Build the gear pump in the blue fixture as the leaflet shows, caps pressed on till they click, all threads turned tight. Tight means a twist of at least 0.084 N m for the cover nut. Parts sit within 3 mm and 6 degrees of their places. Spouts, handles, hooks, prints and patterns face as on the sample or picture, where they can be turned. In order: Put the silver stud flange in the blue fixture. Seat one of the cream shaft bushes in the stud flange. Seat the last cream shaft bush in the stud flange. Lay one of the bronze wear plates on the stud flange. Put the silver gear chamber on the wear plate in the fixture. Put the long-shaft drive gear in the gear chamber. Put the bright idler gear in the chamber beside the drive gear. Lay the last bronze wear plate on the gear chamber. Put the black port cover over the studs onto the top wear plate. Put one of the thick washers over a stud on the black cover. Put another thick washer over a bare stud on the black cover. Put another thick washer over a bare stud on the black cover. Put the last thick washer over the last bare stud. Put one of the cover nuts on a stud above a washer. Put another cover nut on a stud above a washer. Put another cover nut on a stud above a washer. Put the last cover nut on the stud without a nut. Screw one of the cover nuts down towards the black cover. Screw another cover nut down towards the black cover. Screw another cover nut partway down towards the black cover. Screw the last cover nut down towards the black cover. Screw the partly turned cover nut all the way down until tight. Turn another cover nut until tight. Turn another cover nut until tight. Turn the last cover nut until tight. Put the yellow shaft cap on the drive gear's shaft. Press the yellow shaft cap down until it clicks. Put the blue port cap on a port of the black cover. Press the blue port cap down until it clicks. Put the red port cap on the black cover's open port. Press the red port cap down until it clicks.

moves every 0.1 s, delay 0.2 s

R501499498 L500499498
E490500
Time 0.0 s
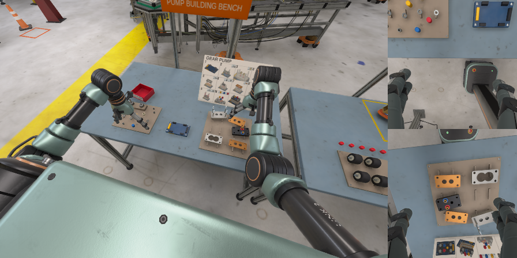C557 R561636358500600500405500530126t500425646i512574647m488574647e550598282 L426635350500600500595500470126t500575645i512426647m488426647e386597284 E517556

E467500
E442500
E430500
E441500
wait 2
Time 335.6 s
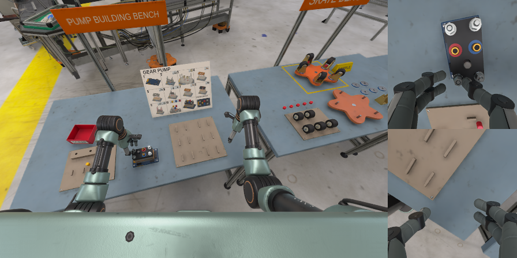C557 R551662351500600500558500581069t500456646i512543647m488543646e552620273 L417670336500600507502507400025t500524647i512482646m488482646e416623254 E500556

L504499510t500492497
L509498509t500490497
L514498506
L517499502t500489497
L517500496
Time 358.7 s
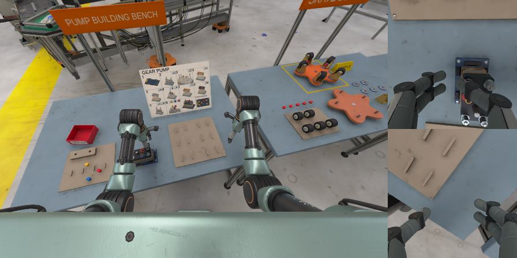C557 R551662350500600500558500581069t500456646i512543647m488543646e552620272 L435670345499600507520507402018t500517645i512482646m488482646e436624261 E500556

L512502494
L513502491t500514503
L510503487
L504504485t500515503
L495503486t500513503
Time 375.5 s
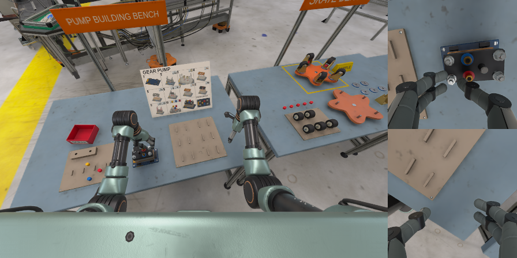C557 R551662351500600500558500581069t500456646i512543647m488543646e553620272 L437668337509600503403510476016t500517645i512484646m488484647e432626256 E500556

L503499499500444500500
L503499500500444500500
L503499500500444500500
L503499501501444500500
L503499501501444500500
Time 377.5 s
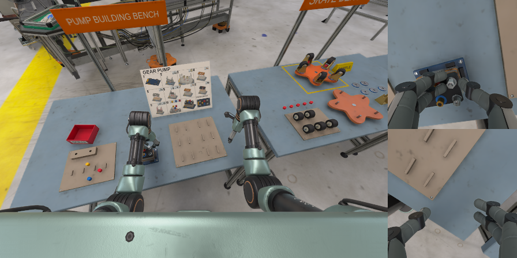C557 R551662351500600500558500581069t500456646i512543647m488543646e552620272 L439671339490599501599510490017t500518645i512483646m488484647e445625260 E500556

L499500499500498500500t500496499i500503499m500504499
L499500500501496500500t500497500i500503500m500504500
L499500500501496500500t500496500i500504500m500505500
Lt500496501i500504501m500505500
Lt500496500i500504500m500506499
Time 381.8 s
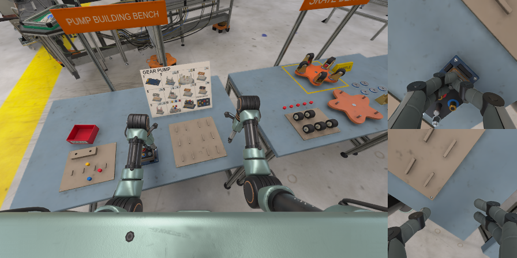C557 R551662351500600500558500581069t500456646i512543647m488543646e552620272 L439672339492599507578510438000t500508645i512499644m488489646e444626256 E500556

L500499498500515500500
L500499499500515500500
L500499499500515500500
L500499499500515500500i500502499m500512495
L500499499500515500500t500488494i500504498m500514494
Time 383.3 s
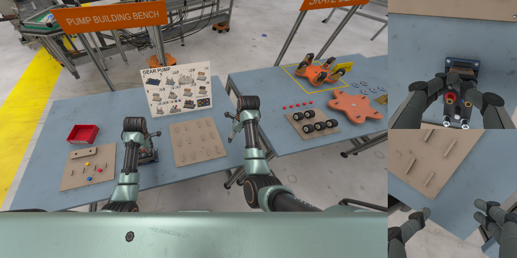C557 R551662351500600500558500581069t500456646i512543647m488543646e552620273 L439672338497599510526510404000t500508645i512502643m488488647e441627253 E500556

L500499499500512500500
L500499500500509500500
L500499500500506500500
L500499500500505500500
L500499500500505499500
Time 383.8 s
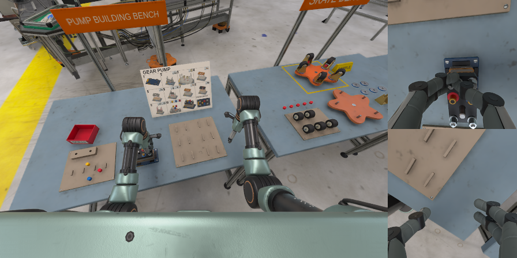C557 R551662351500600500558500581069t500456646i512543647m488543646e553620273 L439672338499599510509510401000t500508645i512502643m488488647e440627253 E500556

L500499500500505499500
L500499500500505500500
L500499500501505500500
L500499499500498500500
hold
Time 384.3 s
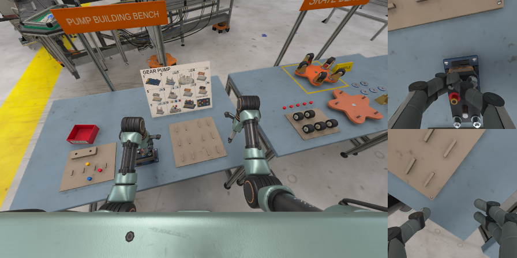C557 R551662351500600500558500581069t500456646i512543647m488543646e553620273 L439672338500599510501510401000t500508645i512502643m488488647e440627253 E500556

hold
hold
hold
L500499499500503500500i500508495m500522489
L500499499500507500500t500479488
L500499499500510500500
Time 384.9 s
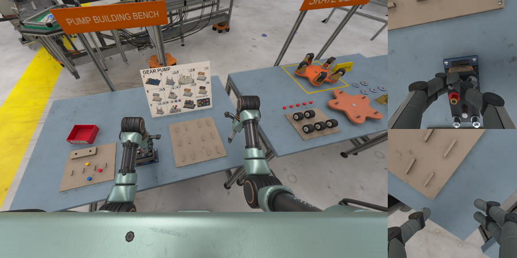C557 R551662351500600500558500581069t500456646i512543647m488543646e553620273 L439672337500600510504510401000t500508645i512502643m488488647e440627253 E500556

L500499499500511500500
L500499499500511500500
L500499499500511500500
L500499499500510500500
L500499499500507500500
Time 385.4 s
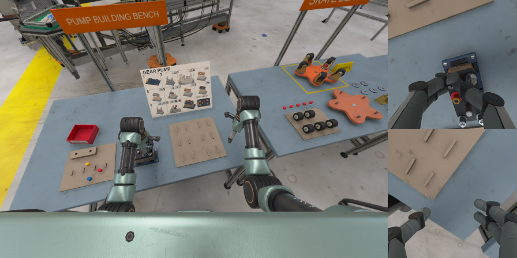C557 R551662351500600500558500581069t500456646i512543647m488543646e553620273 L439672337501600510487510401000t500508644i512503642m488488647e438627253 E500556

L500499499501505500500
L500499499501504500500
L500499500500504500500
L500499500500504500500
L500499500500504500500
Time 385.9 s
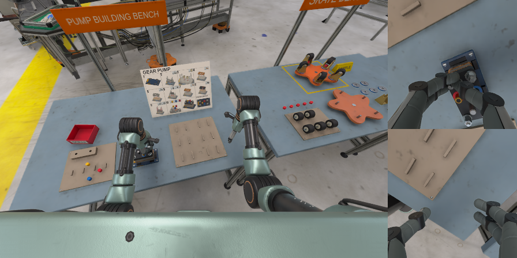C557 R551662351500600500558500581069t500456646i512543647m488543646e553620273 L439672337502599510476510403000t500508644i512503642m488488647e438627253 E500556

hold
hold
L500499500500501500500
L500499499500504500500
L500499499500509500500
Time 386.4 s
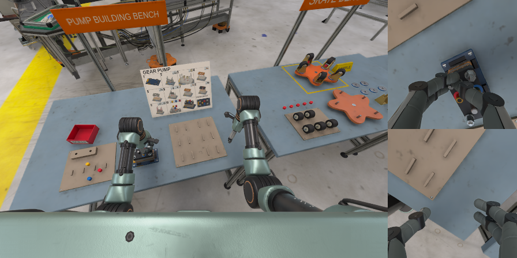C557 R551662351500600500558500581069t500456646i512543647m488543646e553620273 L439672337503599510473510404000t500508645i512503642m488488647e437627253 E500556

L500499499500511500500
L500499499500512500500
L500499499500512500500
L500499499500511500500
L500499500500508500500
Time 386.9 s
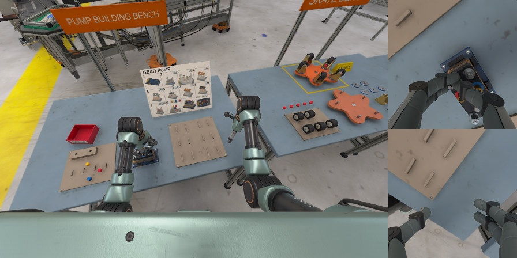C557 R551662351500600500558500581069t500456646i512543647m488543646e553620273 L439672337504600509456510411000t500508644i512503642m488488647e436627253 E500556

L500499500500506500500
L500499500500505500500
L500499500500504500500
L500499500500504500500
L500499500500504500500
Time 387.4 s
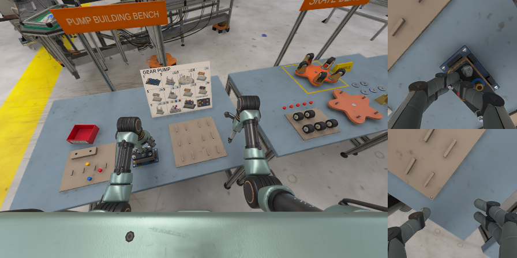C557 R551662351500600500558500581069t500456646i512543647m488543646e553620273 L439672337505600508447510415000t500508645i512503642m488488647e435627254 E500556

hold
Lt500480489m500523489
hold
hold
Lt500489495i500504498m500512495
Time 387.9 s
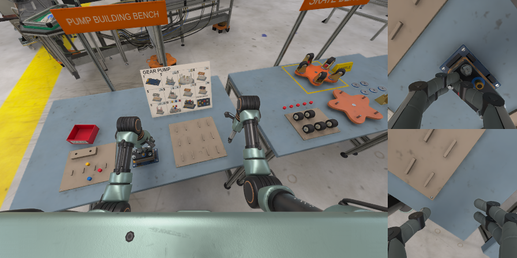C557 R551662351500600500558500581069t500456646i512543647m488543646e553620273 L438672337506600508444510418000t500510645i512502643m488487647e435627254 E500556

Lt500499500i500501500m500501500
Lt500501500i500498500m500499500
Lt500502500i500497500m500497500
Lt500503499i500496500m500496500
Lt500507499i500488501m500493499
Lt500508500i500486503m500495499
Li500487503m500499499
Lt500502501m500502500
Li500495501
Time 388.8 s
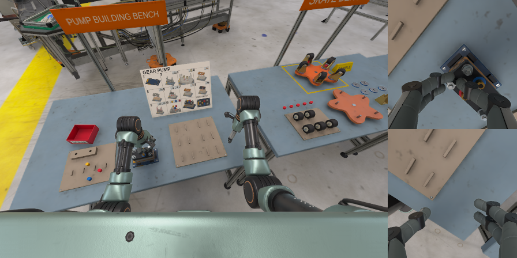C557 R551662351500600500558500581069t500456646i512543647m488543646e553620272 L439672337506600508444510418016t500517645i512488645m488480646e435627254 E500556

Li500497501
L500499498
hold
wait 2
L501494499
L501488498501499500500
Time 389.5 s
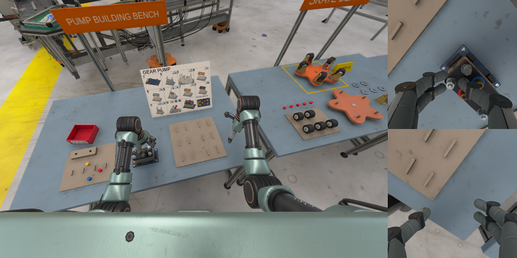C557 R551662351500600500558500581069t500456646i512543647m488543646e553620273 L438671337505600508444510418018t500518645i512483646m488483647e435627254 E500556

L501487498501491500500
L501490496500481500500
L502494495500468500500
L502496495500457500500
L502498496500452500500
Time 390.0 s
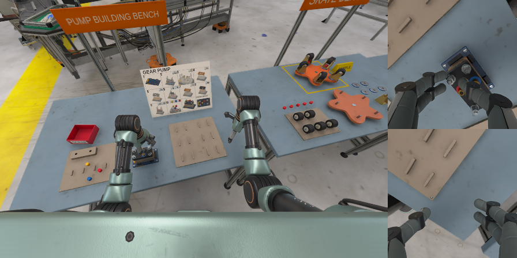C557 R551662351500600500558500581069t500456646i512543647m488543646e553620273 L439667336503599510473510404018t500518646i512483646m488483647e437627253 E500556

L501498496500449500500
L502498495500448500500
L502499495500447500500
L502499496500447500500
L501499497501448500500
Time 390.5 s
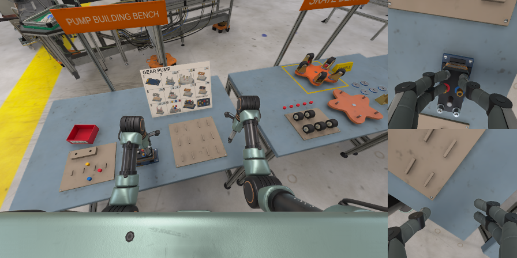C557 R551662351500600500558500581069t500456646i512543647m488543646e552620273 L440667334495600508551510415018t500518646i512483646m488483647e443627251 E500556

L501499497501448500500
L501500496500448500500
L501500496500449500500
L501501497500450500500
L501503496500456500500
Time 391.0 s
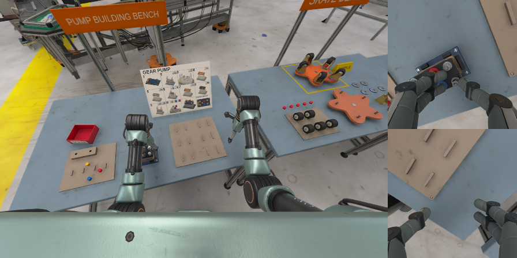C557 R551662351500600500558500581069t500456646i512543647m488543646e552620273 L440667332490599501599510487018t500518646i512483646m488483647e447626254 E500556

L501505496500466500500
L501509495500481500500
L501511496500492500500
L500508497
hold
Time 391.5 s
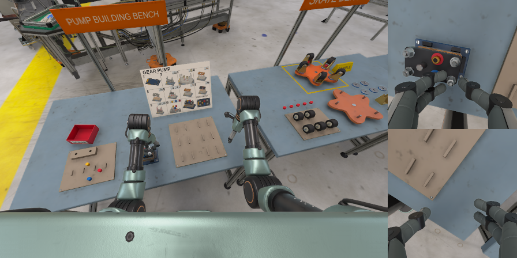C557 R551662351500600500558500581069t500456646i512543647m488543646e552620272 L441671331491599496592510537018t500518646i512483646m488483647e447626254 E500556

hold
hold
L499499499501498500500t500498499i500501499m500502499
L499500499501496500500t500493497i500505498m500505498
L499500499t500495500i500504500m500505500
Lm500503501
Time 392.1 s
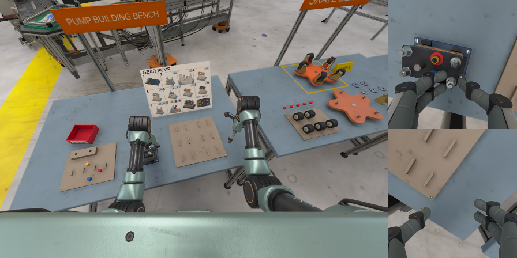C557 R551662351500600500558500581069t500456646i512543647m488543646e552620272 L440671331491599497591510539014t500516645i512485646m488484646e446626254 E500556

Lt500499501i500502501m500503501
Lt500496500i500504500m500504500
Lt500496500i500504500m500501500
Lt500501500i500504500
Li500504500m500500499
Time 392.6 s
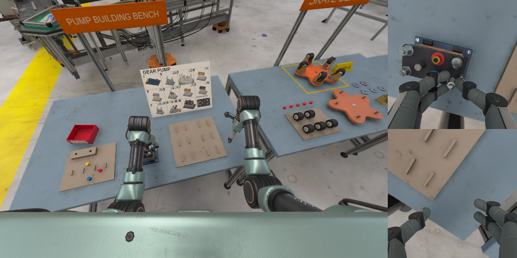C557 R551662351500600500558500581069t500456646i512543647m488543646e552620273 L440672331491600497591510540006t500511646i512490646m488487647e446626254 E500556

Li500504501
Lt500499500i500502500m500502499
Lt500492497i500504498m500507498
Lt500489496i500506496m500509497
L500499499500502500500
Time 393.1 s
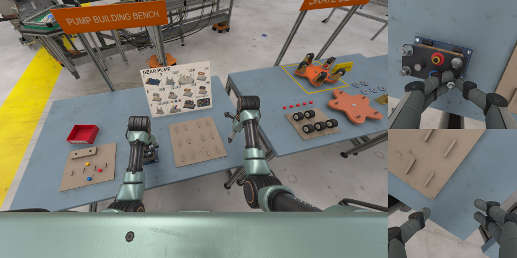C557 R551662351500600500558500581069t500456646i512543647m488543646e552620273 L440672331491600497591510540002t500511645i512495646m488488646e446626254 E500556

L500499499500515500500m500509497
L501499499500529500500m500510496
L501499498500538500500t500491496
L501499498500539500500i500502499m500511496
L501499498500540500500
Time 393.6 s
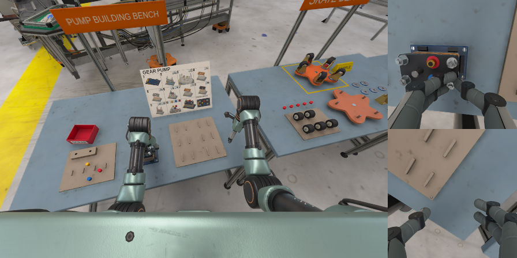C557 R551662351500600500558500581069t500456646i512543647m488543646e552620273 L441672331490600500600510501000t500510645i512499643m488488646e447627252 E500556

L501499498500539500500t500490496
L501499498500539500500t500490495i500503499m500512495
L501499498500539500500t500489495
L500499498501539500500i500503499m500513495
L500498498501536500500t500488494i500504498m500514494
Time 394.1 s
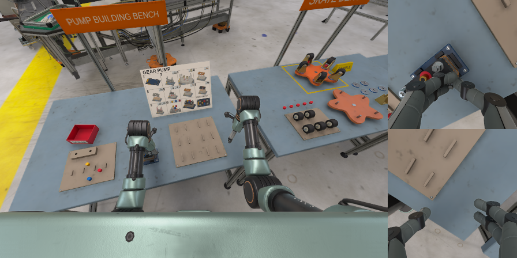C557 R551662351500600500558500581069t500456646i512543647m488543646e552620273 L441672330492600506577510437000t500509644i512500643m488488646e447627248 E500556

L500499498500524500500t500486493i500505498m500516494
L500499499500511500500t500484492i500507497m500517493
Lt500482490i500508496m500519491
Lt500481490
Li500507496m500520491
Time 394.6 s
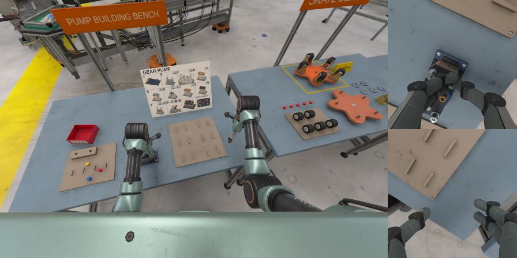C557 R551662351500600500558500581069t500456646i512543647m488543646e552620273 L441672330495599509556510418000t500509644i512502642m488488646e446628246 E500556

Lt500481490
hold
hold
L500498500500505500500
L500498499500511500500
L500499499500515500500
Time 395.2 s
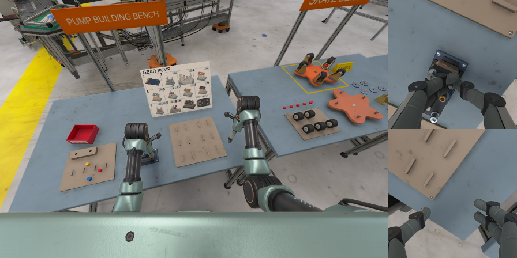C557 R551662351500600500558500581069t500456646i512543647m488543646e552620273 L441672330495599509555510417000t500509644i512502642m488488647e446628246 E500556

L500499499500516500500
L500499499500516500500
L500499499500516500500
L500499499500516500500
L500499499500516500500
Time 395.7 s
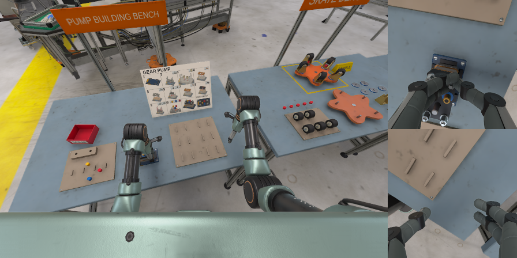C557 R551662351500600500558500581069t500456646i512543647m488543646e553620273 L441672329497599510528510405000t500509644i512502642m488489647e444628246 E500556

L500499499500516500500
L500499499500516500500
L500499499500516500500
L500498499501516500500
L500498499501516500500
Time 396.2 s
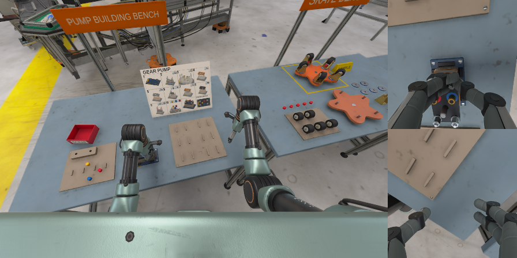C557 R551662351500600500558500581069t500456646i512543647m488543646e553620273 L441672329500600510504510401000t500509644i512502642m488489647e442628245 E500556

L500499499500516500500
L500499499500516500500
L500498499500515500500
L500498499500516500500
L500499499500515500500
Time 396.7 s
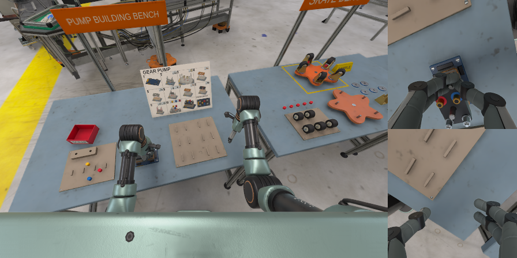C557 R551662351500600500558500581069t500456646i512543647m488543646e553620273 L441672329502599510477510403000t500509644i512502642m488488647e440628244 E500556

L500499499500512500500
L500499500500509500500
L500498500500507500500m500521490
L500498500500506500500
L500499499500498500500
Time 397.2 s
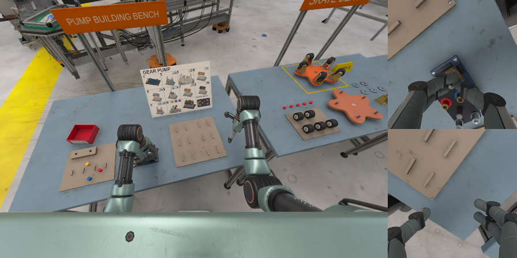C557 R551662351500600500558500581069t500456646i512543647m488543646e553620273 L441672329504599510458510410000t500509644i512502642m488488647e439628245 E500556

hold
hold
hold
hold
L500499500500502500500i500508496m500522489
L500499499500506500500t500481490
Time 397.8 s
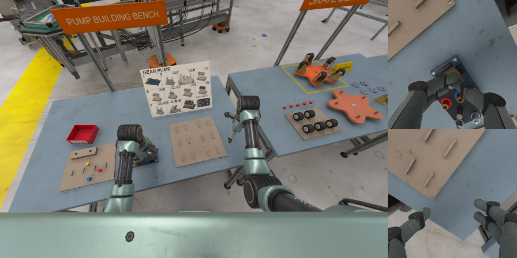C557 R551662351500600500558500581069t500456646i512543647m488543646e552620273 L441672328504599510461510409000t500509644i512502642m488488647e439628245 E500556

L500499499500509500500
L499499499500511500500
L499499499500512500500
L499499499500512500500
L500499499500510500500
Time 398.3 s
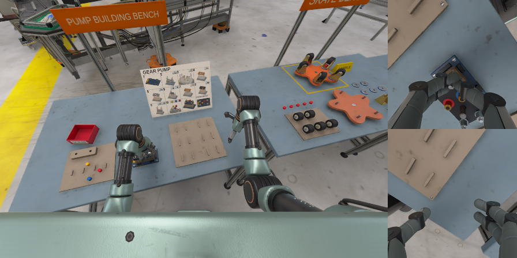C557 R551662351500600500558500581069t500456646i512543647m488543646e553620273 L441672328505599509447510416000t500509644i512503642m488488647e437628245 E500556

L500499500500508500500
L500499500500505500500
L500499499500504500500
L500499499500504500500
L500499499500504500500
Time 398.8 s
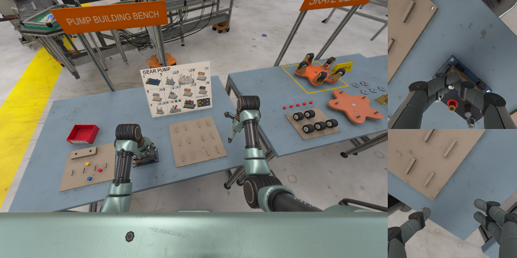C557 R551662351500600500558500581069t500456646i512543647m488543646e553620273 L441672328507599508437510423000t500509644i512503642m488488647e437628245 E500556

L500499500500504500500m500523488
hold
hold
hold
L500499499500503500500
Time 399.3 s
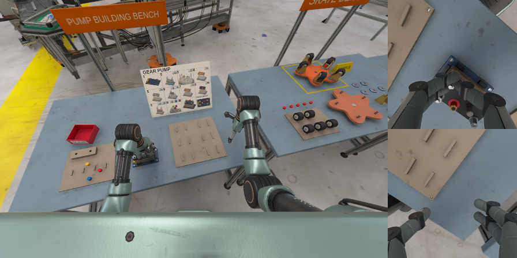C557 R551662351500600500558500581069t500456646i512543647m488543646e553620273 L441672328507599508434510426000t500509644i512503642m488489647e436628246 E500556

L500499499500507500500
L500499499500511500500
L500499499500512500500
L500499499500512500500
L500499499500512500500
L500499499499512500500
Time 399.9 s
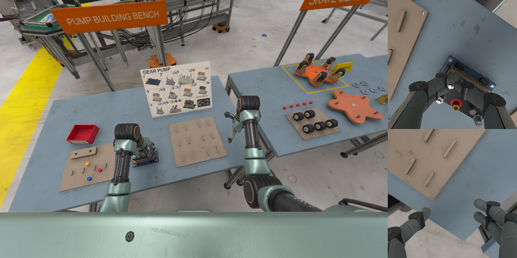C557 R552662351500600500558500581069t500456646i512543647m488543646e553620273 L440672328508599507422511438000t500509645i512503642m488488647e435628246 E500556

L500499499499511500500
L501499499500508500500
hold
hold
Lt500483491i500507496m500521489
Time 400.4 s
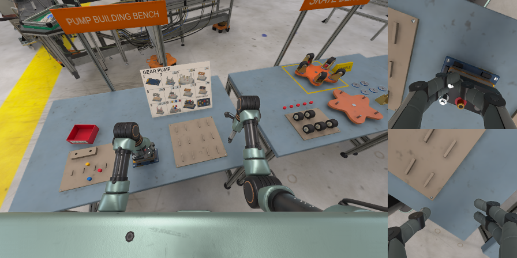C557 R552662351500600500558500581069t500456646i512543647m488543646e553620272 L440672328509599505414510450000t500509644i512503642m488489647e434628247 E500556

Lt500492497i500503498m500510496
Lt500501500i500499500m500499500
Lt500502500i500498500m500498500
Lt500503500i500497500m500497500
Lt500503500i500496500m500496500
L501499498t500506500i500487502m500493500
Li500486503m500497500
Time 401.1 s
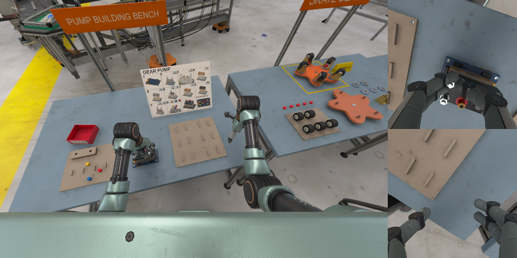C557 R551662351500600500558500581069t500456646i512543647m488543646e553620272 L440672328509599505414511450001t500512645i512501642m488487647e434628247 E500556

Li500487503
Li500492502
Lt500501501
hold
hold
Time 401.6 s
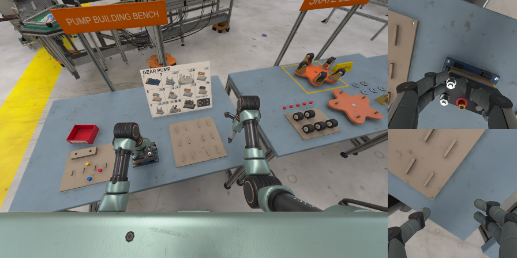C557 R551662351500600500558500581069t500456646i512543647m488543646e553620273 L440672328509599505414510450016t500517645i512485646m488483647e434628247 E500556

L500499499i500499501
L500498500
L500497500
L500494499
L500493498
L500493498
L500495499
